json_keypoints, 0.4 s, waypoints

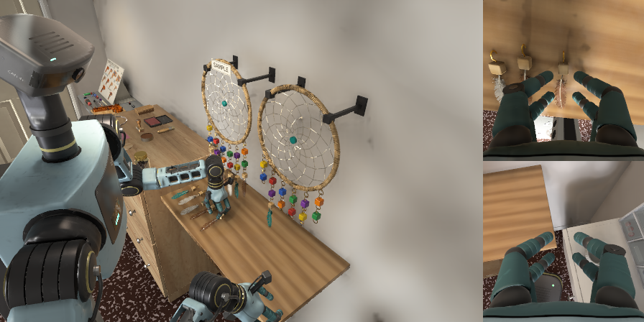R 436 -174 163, 63 12 -77, 19 -98 0, 29, tips 19 -22 131, 19 23 131, -19 22 131, -19 -22 131. L 398 337 48, 0 -1 -100, 51 -86 1, 29, tips 19 22 131, 19 -22 131, -19 -22 131, -19 22 131. Base. Camera 269 -566 874, 21 82 -54, 97 -25 -1
{"right": {"points": [360.0, -189.0, 254.6, 431.0, -150.5, 162.6, 440.3, -198.3, 162.7], "thumb": [19.0, -22.2, 131.5], "index": [18.6, 22.7, 130.6], "middle": [-18.6, 22.1, 131.1], "ring": [-18.6, -22.3, 131.1]}, "left": {"points": [397.4, 337.7, 167.7, 410.1, 315.9, 47.9, 385.2, 357.6, 47.6], "thumb": [18.6, 22.3, 130.8], "index": [18.6, -22.4, 131.4], "middle": [-18.6, -22.3, 131.2], "ring": [-18.6, 22.5, 130.9]}, "base": [0.0, 0.0, 0.000]}

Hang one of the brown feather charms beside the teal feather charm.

{"right": {"points": [360.0, -189.2, 254.5, 431.0, -150.3, 162.6, 440.4, -198.6, 162.6], "index": [18.6, 22.8, 130.5], "middle": [-18.6, 22.4, 131.2], "ring": [-18.6, -22.0, 131.3]}, "left": {"points": [397.0, 336.6, 136.1, 409.6, 316.0, 16.2, 384.9, 357.3, 16.1], "thumb": [18.6, 21.9, 131.1], "index": [18.6, -22.3, 131.4], "middle": [-18.6, -21.9, 130.8], "ring": [-18.6, 21.7, 130.7]}, "base": [0.0, 0.1, 0.000]}
